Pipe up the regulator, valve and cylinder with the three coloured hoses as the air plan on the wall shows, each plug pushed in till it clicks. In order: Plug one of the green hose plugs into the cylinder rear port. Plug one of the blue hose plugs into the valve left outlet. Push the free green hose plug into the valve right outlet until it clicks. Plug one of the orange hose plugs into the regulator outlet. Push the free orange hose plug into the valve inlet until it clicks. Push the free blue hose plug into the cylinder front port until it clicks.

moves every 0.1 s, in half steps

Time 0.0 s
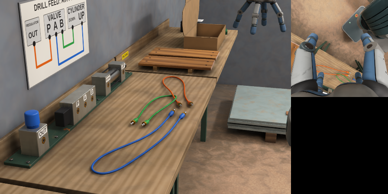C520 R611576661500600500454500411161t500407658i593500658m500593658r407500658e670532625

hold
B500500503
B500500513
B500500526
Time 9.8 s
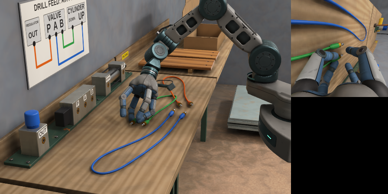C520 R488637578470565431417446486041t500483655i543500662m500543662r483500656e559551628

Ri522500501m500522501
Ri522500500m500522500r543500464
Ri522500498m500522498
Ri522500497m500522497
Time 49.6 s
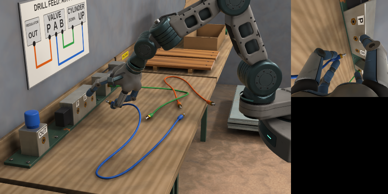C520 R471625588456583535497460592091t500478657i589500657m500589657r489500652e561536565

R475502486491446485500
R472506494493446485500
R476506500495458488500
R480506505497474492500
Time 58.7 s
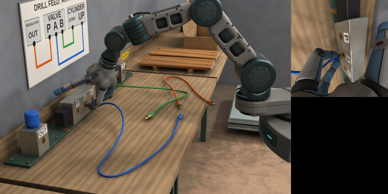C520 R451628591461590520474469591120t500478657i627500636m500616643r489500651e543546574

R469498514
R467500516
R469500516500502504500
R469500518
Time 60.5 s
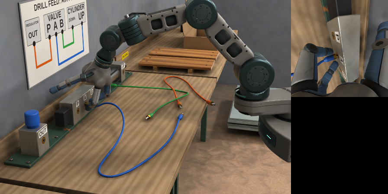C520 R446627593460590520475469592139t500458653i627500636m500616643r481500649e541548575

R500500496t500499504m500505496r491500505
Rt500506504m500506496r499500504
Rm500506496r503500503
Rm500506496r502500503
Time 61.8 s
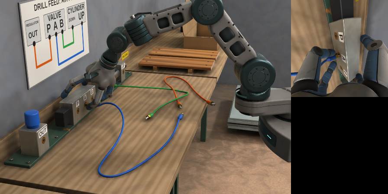C520 R448626592455586522476465590107t500469658i589500656m500595653r474500657e545545573

R543506479509488523500t500499499i496500501m500478504
R552506477510486525500i496500502m500481503
R541508481510488527500t500499500m500482502
R533508486510488527500m500484501
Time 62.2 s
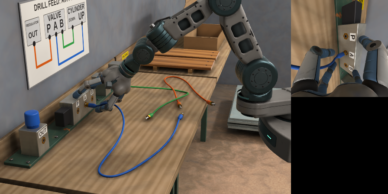C520 R457627588435572523476452584086t500468657i585500657m500573657r474500657e557538570

R525508492509490523500m500485501
R514506495507492514500m500487500
R506506498503496508500m500487500
R500504500m500488500
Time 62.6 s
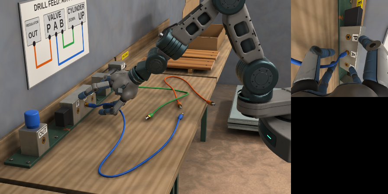C520 R460628587427564522477446581070t500468657i585500657m500556657r474500657e559536569

Rm500488500
Rm500488500
R498500502m500488500
Rm500488500
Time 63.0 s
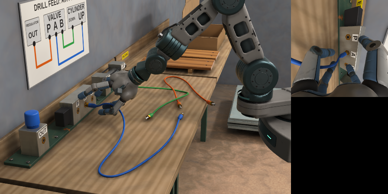C520 R459628587427564522477446581055t500468657i585500657m500542657r474500657e559536569

R498500502m500488500
R498500500m500488500
R498500500i497500501m500498500r501500500
R498500502t500510497i481500503m500489495r515500494
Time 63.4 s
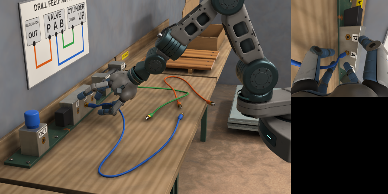C520 R459628587427564522477446581045t500468657i583500658m500532657r475500657e559537569

R498500502t500504500i495500500m500495500r499500500
Rt500503501i491500499m500497501r496500501
R498500500i494500498m500500502
R498500500i491500499
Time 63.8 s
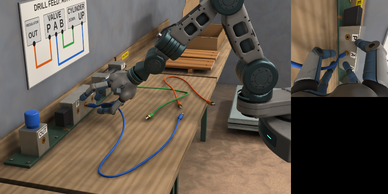C520 R458628587427564522477446581035t500473657i570500658m500527657r474500657e558537569

Ri489500499
R498502502i488500500
Ri488500500
Ri488500500
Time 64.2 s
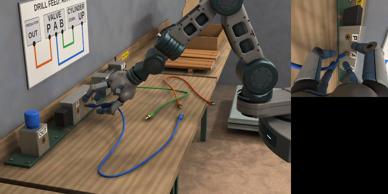C520 R458628587427564522477446581035t500473658i557500657m500527657r474500657e558537570

Ri488500500
Ri488500500
Ri488500500
Ri488500500
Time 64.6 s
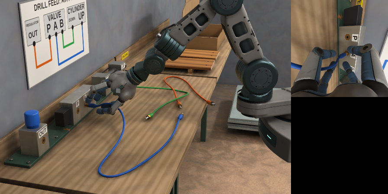C520 R458628587427564522477446581035t500473658i543500657m500527657r474500657e558537570

Ri488500500
Rt500503500i495500500m500497500r502500500
Rt500505500i495500500m500496500r504500500
Rt500505500i495500500m500496500r504500500
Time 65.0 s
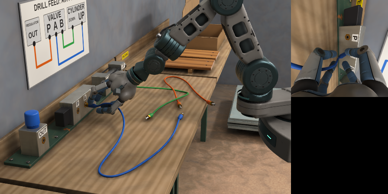C520 R458628587427564522477446581030t500476658i535500657m500525657r475500657e558537570

Rt500505500m500495500r504500500
Rt500505500i495500500m500496500r504500500
Rt500505500i495500500m500495500r504500500
Rt500505500i495500500m500495500r504500500
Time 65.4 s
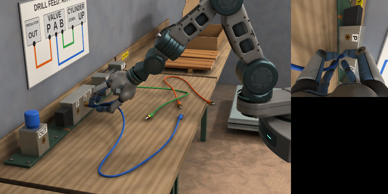C520 R458628587427564522477446581017t500483658i528500657m500519657r481500657e558537570

Rt500505500i495500500m500495500r504500500
Rt500505500i495500500m500495500r504500500
Rt500506499i495500500m500495500r504500500
Rt500506499i495500500m500495500r505500500
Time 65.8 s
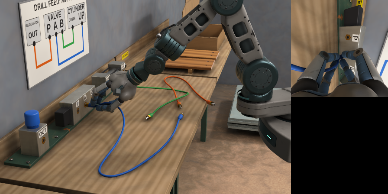C520 R458628587427564522477446581006t500488658i522500657m500513657r485500657e558537569

Rt500506499i495500500m500495500r505500500
Rt500501499i495500500m500495500r505500500
Ri495500500m500495500r506500500
Ri495500500m500499499r502500499
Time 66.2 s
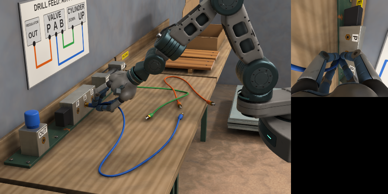C520 R458628587427564522477446581004t500487659i516500658m500510658r487500659e558537569

Ri495500500
Ri495500500
Ri494500500
Ri494500500
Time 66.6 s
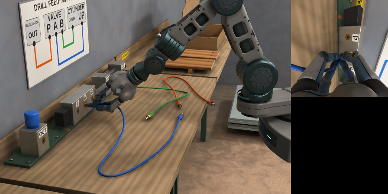C520 R458628587427564522477446581005t500487658i512500659m500511658r486500659e558537569

Ri493500499
Rt500507497i490500495m500491496r511500495
R498498500i490500494
R498498500500498500500
R498498500
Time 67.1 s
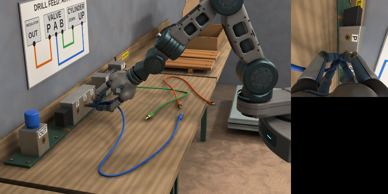C520 R458628587427564522477446581003t500487658i510500658m500510658r487500658e558537570

R496498502r510500495
R494500502
R492500501
R488500503
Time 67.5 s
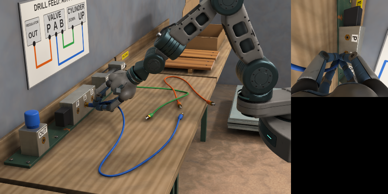C520 R458628587427565522476446581003t500487658i510500658m500510658r487500658e558537570

R484500505
R482498507
R480498507
R479498509
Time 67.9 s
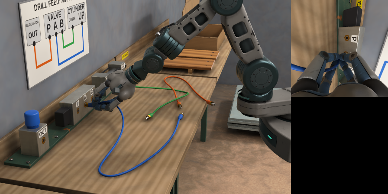C520 R457628587427565521476446581003t500488658i510500658m500510658r487500658e557537570

R477498510
hold
hold
R475498512
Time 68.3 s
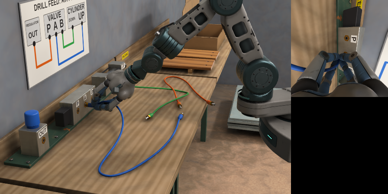C520 R457628587427565521476447581003t500488658i510500658m500510658r487500658e557537570

R471498514
R469498514
R467498516
R471496514
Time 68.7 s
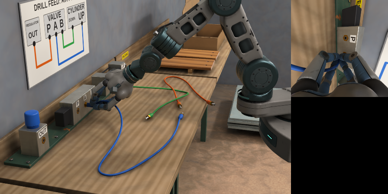C520 R456627588428566521475447581003t500488658i510500658m500510658r487500658e556538571

R469498514
R469498516t500505498i492500496m500493497r508500496
Rt500506497i491500495m500492496r510500495
R469498516
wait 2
